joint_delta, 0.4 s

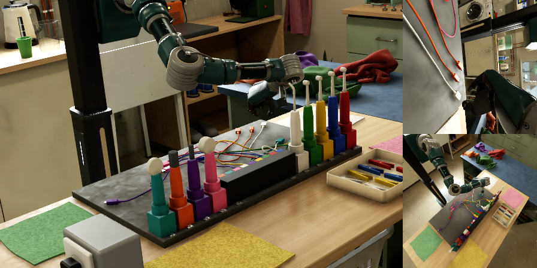R joints -25 56 23 87 106 -99 -157, 307 -414 67, 44 37 -82, -64 77 0, 13, tips 15 27 125, 16 67 125, 6 43 74, -10 40 66, -21 39 60. Torso joints 784. Base. Camera -936 -1890 710, 53 78 -34, 81 -58 -8

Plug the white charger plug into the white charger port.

R537487452450490501471499t500500500i500500500m500500500r500500499l500500500 B500500500
